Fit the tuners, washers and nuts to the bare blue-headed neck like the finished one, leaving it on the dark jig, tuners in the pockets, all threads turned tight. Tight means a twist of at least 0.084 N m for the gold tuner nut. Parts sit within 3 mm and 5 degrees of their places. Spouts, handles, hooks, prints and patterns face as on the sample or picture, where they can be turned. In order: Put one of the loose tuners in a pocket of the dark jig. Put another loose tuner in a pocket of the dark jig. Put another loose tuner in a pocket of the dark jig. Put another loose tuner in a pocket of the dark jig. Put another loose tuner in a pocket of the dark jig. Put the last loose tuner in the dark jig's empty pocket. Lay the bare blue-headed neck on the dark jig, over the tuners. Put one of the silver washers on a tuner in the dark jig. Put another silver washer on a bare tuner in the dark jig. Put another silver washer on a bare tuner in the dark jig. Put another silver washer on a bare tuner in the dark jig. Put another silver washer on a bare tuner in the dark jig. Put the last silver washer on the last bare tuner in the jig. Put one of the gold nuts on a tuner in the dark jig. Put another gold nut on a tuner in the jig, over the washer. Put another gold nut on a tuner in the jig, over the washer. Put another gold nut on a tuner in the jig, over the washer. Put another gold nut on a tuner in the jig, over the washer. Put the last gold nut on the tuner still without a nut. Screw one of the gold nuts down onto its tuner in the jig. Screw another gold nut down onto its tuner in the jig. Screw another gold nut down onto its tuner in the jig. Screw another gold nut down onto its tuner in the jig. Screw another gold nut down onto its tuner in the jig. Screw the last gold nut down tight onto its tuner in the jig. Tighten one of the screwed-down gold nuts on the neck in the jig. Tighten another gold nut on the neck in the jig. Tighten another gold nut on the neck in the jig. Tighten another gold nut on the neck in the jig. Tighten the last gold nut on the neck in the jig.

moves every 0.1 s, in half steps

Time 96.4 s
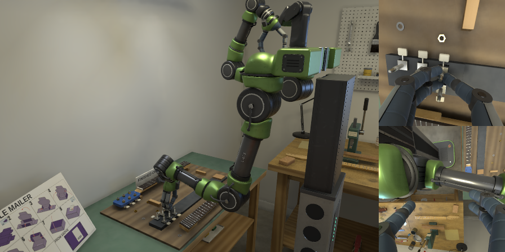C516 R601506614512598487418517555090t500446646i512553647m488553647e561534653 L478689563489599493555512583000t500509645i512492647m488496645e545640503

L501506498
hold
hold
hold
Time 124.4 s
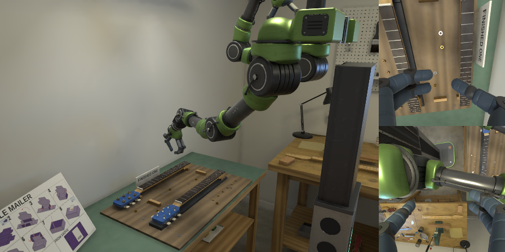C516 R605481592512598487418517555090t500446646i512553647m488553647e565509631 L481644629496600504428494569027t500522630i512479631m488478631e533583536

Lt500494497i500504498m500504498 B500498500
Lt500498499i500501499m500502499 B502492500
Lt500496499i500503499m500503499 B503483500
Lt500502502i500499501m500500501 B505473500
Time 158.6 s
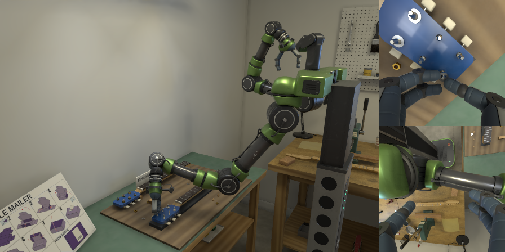C516 R640531671512598487419517555090t500446646i512553647m488553647e600559710 L464688547500600494502494400002t500511630i512489631m488494630e548651556

L503512500
L503514500
L501512498t500496498i500503500
hold
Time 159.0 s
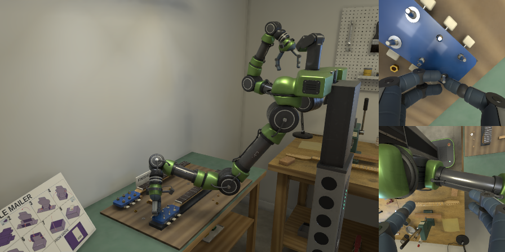C516 R640531671512598487419517555090t500446646i512553647m488553647e600559710 L464690547500600494502494400002t500511630i512490630m488494630e548652556

hold
L503498500
hold
hold
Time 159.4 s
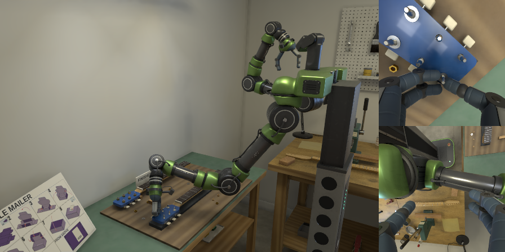C516 R640531671512598487419517555090t500446646i512553647m488553647e600559710 L464690547500600494502494400002t500510629i512489631m488494630e548652556

hold
hold
hold
Lt500498499
Lt500499500i500501500
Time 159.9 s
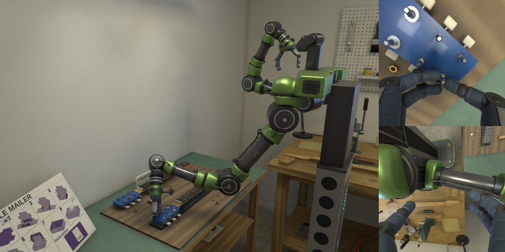C516 R640531671512598487419517555090t500446646i512553647m488553647e600559710 L464690547500600494502494400002t500510629i512489631m488494630e548652556

Lt500501500i500499500m500499500
Lt500502500i500497500m500497500
Lt500504500i500496500m500496500
Lt500504500i500495500m500495500
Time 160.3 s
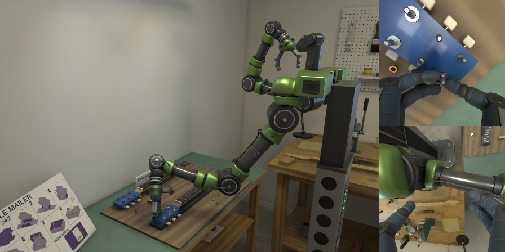C516 R640531671512598487419517555090t500446646i512553647m488553647e600559710 L464690547500600494502494400006t500513630i512488631m488492630e548652556

Lm500497500
Li500496500
L500498500
L500490500i500498501
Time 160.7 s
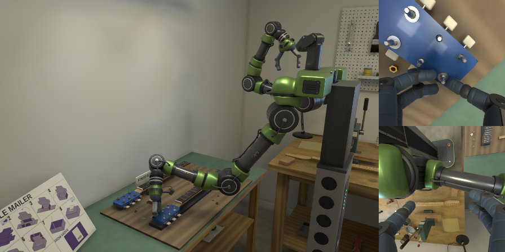C516 R640531671512598487419517555090t500446646i512553647m488553647e600559710 L464690547500600494502494400012t500515630i512483631m488489630e548652556

L500480500
L503468500i500501500m500498500
L500466503502500501500t500504500i500498500m500493501
L489476525507492510500t500506500i500497500m500492501
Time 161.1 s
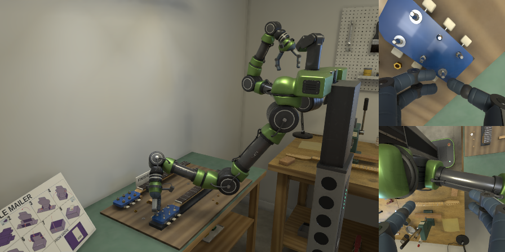C516 R640531671512598487419517555090t500446646i512553647m488553647e600559710 L464686548500600494502494400017t500517630i512482631m488485630e547651556

L474490553516484522500i500497500
L457502593529468538500
L446504624542456548500
L445500643549444551500i500500499m500499500
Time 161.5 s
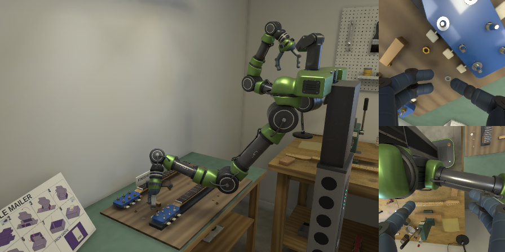C516 R640531671512598487419517555090t500446646i512553647m488553647e600559710 L456686562480598508518511402024t500521630i512480631m488481631e547651559

L450494649555436550500
L459488648558430543500
L469486644560426537500
L482482636560422527500
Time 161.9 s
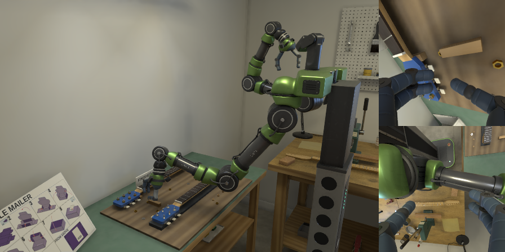C516 R640531671512598487419517555090t500446646i512553647m488553647e600559710 L449685586452585522545546423024t500521630i512480630m488480631e548651563

L494482630560420517500
L509484623560418507500
L521486614558416498500
L536492606554414487500
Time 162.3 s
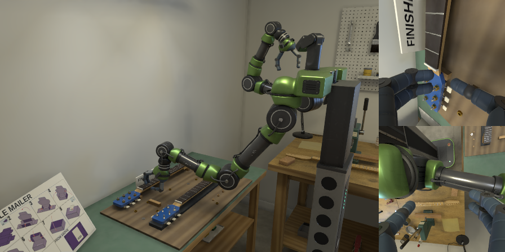C516 R640531671512598487419517555090t500446646i512553647m488553647e600559710 L449682605438575522568566467024t500521630i512480630m488480631e550651568

L550496601551414478500
L567502598548416468500
L580504593544418460500
L597506591537420453500
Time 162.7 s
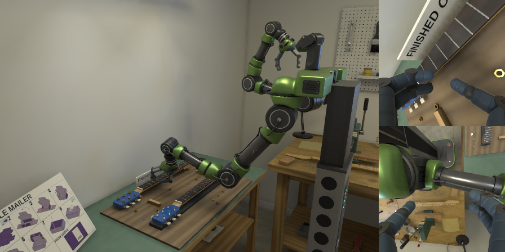C516 R640531671512598487419517555090t500446646i512553647m488553647e600559710 L459683621442580514581556518024t500521630i512480630m488480631e552651572

L611506589531422444500
L625506587526426437500
L637502583521428431500
L647496578514434426500
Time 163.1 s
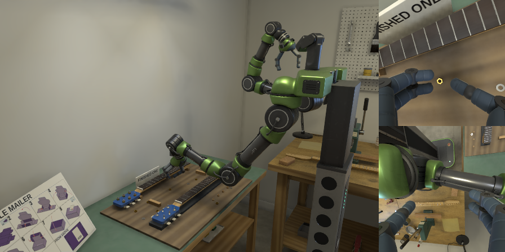C516 R640531671512598487419517555090t500446646i512553647m488553647e600559710 L479684635467594507579523557024t500521630i512480630m488480631e554651576

L650488570507442426500
L630484556503454435500
L602490540499466447500
L565520523499480467500
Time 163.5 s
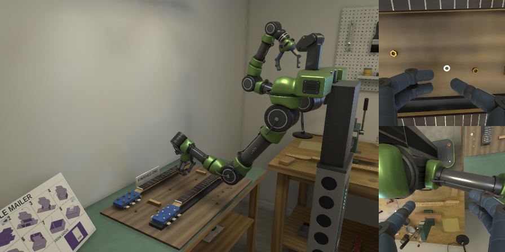C516 R640531671512598487419517555090t500446646i512553647m488553647e600559710 L499682644499600505565497576024t500521630i512480630m488480631e556651579

L533554509
L513578502
L506584499
L502562497
